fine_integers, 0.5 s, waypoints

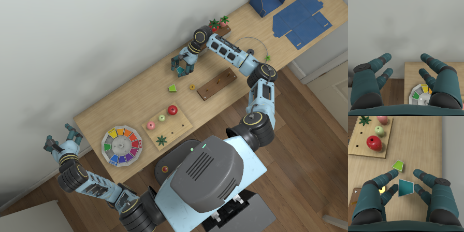R 488 -231 108, -7 60 -79, 99 12 0, 29, tips 19 -23 131, 19 23 131, -19 24 131, -19 -24 132. L 470 328 323, 82 0 -58, 0 -100 0, 58, tips 19 37 131, 19 -37 131, -19 -37 131, -19 37 131. Base. Camera 151 56 1213, 15 -12 -98, -59 -81 1
48782,-23116,10829,-17170,-19433,-5875,2909,1857,-2264,13082,1857,2265,13108,-1857,2394,13138,-1857,-2371,13194,47013,32789,32328,27880,-68,14463,5760,1857,3676,13075,1857,-3704,13075,-1857,-3737,13098,-1857,3727,13073,0,0,0

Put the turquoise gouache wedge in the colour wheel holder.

48796,-23082,11294,-17129,-19396,-5873,1519,1857,-1363,13082,1857,1415,13108,-1857,1995,13038,-1857,-1971,13094,47027,32782,32317,27881,-63,14440,5807,1857,3694,13077,1857,-3658,13073,-1857,-3799,13026,-1857,3788,13017,-5,8,-2
